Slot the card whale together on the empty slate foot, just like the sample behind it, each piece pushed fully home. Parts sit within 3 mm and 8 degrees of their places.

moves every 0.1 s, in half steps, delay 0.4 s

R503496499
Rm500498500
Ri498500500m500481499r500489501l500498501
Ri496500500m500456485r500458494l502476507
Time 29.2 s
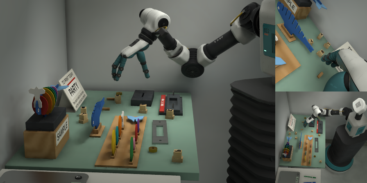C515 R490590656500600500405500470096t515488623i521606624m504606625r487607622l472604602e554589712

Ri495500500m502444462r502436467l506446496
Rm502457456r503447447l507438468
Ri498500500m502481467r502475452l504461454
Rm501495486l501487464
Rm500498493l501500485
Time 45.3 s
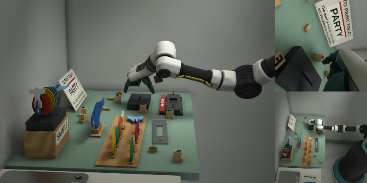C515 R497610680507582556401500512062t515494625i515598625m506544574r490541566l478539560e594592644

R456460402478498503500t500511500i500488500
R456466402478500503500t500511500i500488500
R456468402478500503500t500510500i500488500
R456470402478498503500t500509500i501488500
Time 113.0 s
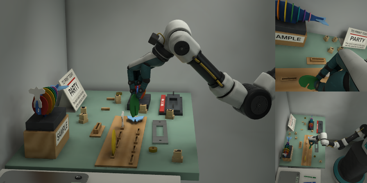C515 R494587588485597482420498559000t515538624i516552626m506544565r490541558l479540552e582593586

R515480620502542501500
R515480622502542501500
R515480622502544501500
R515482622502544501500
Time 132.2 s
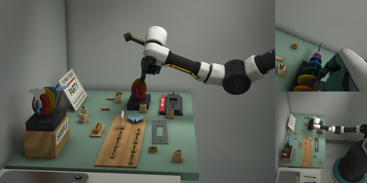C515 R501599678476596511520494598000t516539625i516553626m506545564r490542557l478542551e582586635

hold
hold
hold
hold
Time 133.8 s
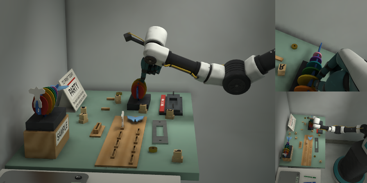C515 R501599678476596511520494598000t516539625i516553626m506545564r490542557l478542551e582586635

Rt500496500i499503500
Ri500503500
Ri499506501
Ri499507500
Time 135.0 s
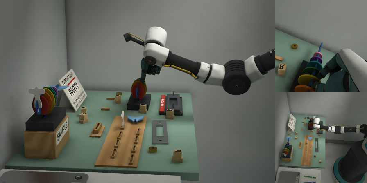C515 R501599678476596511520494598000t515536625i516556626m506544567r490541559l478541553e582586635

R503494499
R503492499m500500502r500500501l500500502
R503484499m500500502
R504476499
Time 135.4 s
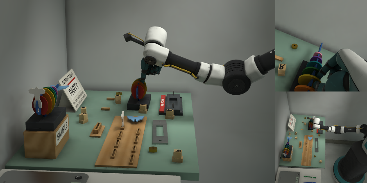C515 R501599678476596511520494598000t515536625i516557626m506544571r490540564l479540556e582586635

R504466499
R503460497t500497500i500504500
R500458489500492500500
R495464477500482500500
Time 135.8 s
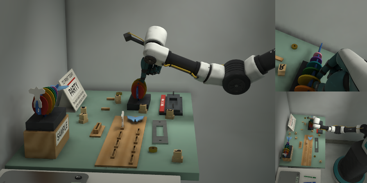C515 R501598678476597511520494598000t515536625i516557626m506544573r490540566l479539559e581585635

R490474461500470500500
R489486447498462499500
R487494440498458499500
R487498440498458499500
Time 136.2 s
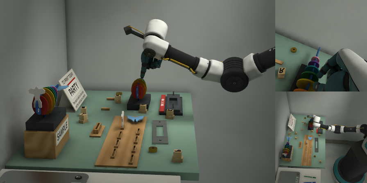C515 R501592678476596511519494598003t515534625i516560626m506544574r490540566l479539559e580583635

R484500442501458498500
R484502442499458497500
R485502440498458499500
R485502440498458499500
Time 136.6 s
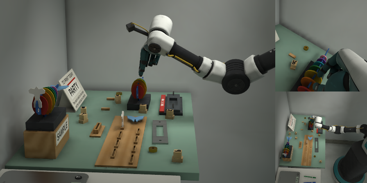C515 R499589667475597503493495600005t515533625i516561626m506544574r490540566l479539559e582587634

R485504440500456500500
R485504440498456499500
R484504442498458499500
R484504442498458499500
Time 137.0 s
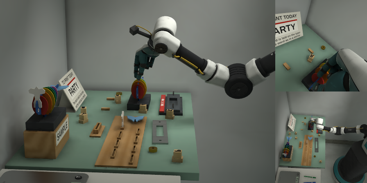C515 R496590657476597497469495595005t515533625i516561626m506544574r490540566l479539559e583589632

R484506442500458500500
R485508440500458500500
R484508442498458499500
R484508442498458499500
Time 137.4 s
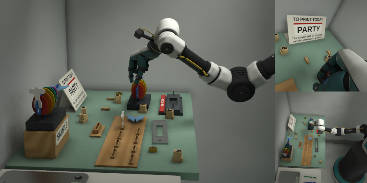C515 R492592644479597489440496580005t515533625i516561626m506544574r490540566l479539559e584592630

R484508442498458499500
R484510442498458499500
R484510442498458499500
R484512443500458500500
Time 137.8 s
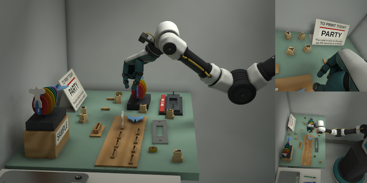C515 R489594633484597483420497560005t515533625i516561626m506544574r490540566l479539559e584592627

R486516444500458500500
R488518449500462500500
R492516463498472499500
R495514477498480499500
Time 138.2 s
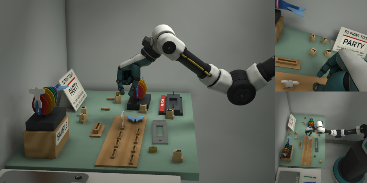C515 R486596623490597479408498538005t515533625i516561626m506544574r490540566l479539559e583592625

hold
R501500496
hold
hold
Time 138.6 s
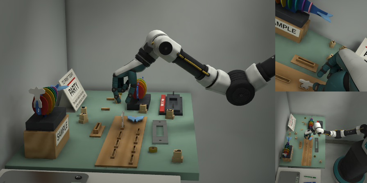C515 R483601613496597476401499513005t515533625i516561626m506544574r490540566l479539559e581591621

hold
hold
R503516499
R502534501501500498500t500506500i500495500
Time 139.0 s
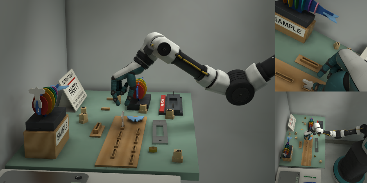C515 R483602612497597476400499510005t515533625i516561626m506544574r490540566l479539559e581591621

R502546501
R503538499t500506500i500494500
R503522499t500506500i501494500
Rt500505500i501494500
R503498499t500503499i501496499
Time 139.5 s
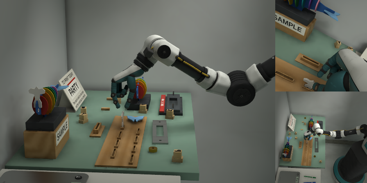C515 R483605612497597476400500510004t515534625i516561626m506544574r490540566l479539559e582592621

R503496499t500507497i501492497m500499498r500500498l500500498
R503486499t501509496i501493496m500500497r500500497
R504472501500502500500t501511496i501496497l501500497
R504464506499510502500t501510496m500500497r500500497l501501497
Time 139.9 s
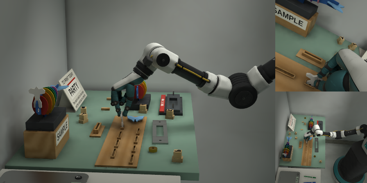C515 R483611612498597476400500510000t515539625i516555627m506544574r490540566l479539559e583594621

R508466513502520501500t501508497i501493497m500500497r500500497
R511468523502530501500
R515466531502538501500t501506498m500500497r500500497l500500498
R517468536501542503500
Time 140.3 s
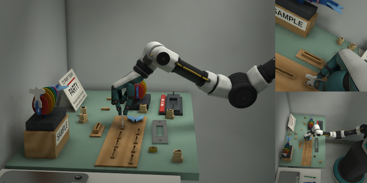C515 R483608612498597476401500511000t515540624i517555625m506544571r490540563l479539557e582593621

R518470538502542501500m500500497r500500497l500500498
R518472540502542501500
R517470542502542501500m500500497r499501498l500501498
R518472540501542503500
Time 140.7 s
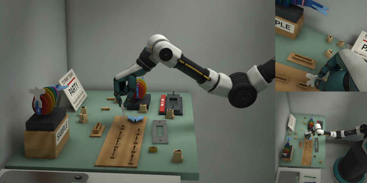C515 R484603617493597478404499528000t515541624i516555625m506544568r491540561l479540555e583594621

R518474540502542501500
R518476540502544501500m500501499r500502499l500501500
R516476539502544501500
R516476539502542501500
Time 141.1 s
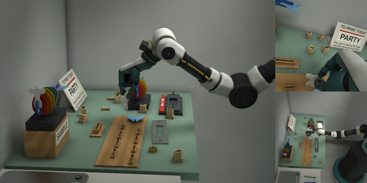C515 R487598625486597481416498554000t515540624i516555625m507544566r490540558l479540553e583594621

R518476540502542501500
R517476542502542501500
R517478542502542501500
R517478542502542501500
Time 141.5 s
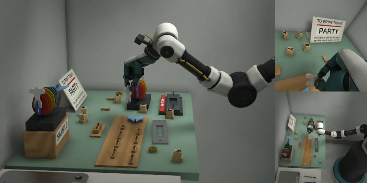C515 R490594634480597488437497578000t515540624i516555625m507545564r490542557l478542552e582592621

R517478542502542501500
R517480542502542501500
R517480542502542501500
R519482543502542501500
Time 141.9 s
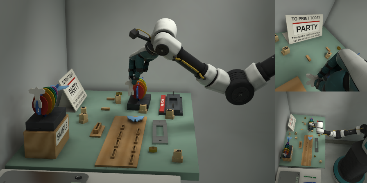C515 R492590643477597495462496592000t515540624i516555625m507545564r490542557l478542552e579589621

R519484543501542503500
R517488542502540501500
R516492539502538501500
R511502529502530501500
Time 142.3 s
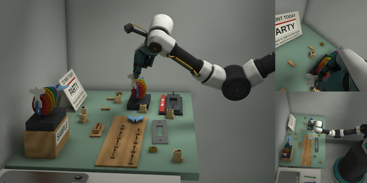C515 R495587651476597502489495599000t515540624i516555625m507545564r490542557l478542552e576585621

R509508518502520501500
R504508506
hold
hold
